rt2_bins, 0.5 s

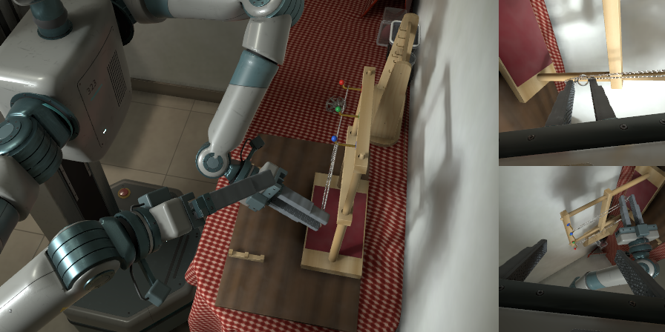R 501 -292 458, 58 75 -33, -61 12 -78, 128. L 636 -152 182, 91 -14 -40, 39 -6 92, 29. Base. Camera 616 -713 1113, -13 58 -80, 97 22 0

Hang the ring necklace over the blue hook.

0 128 128 128 128 128 128 0 129 128 114 133 159 129 200 128 128 128
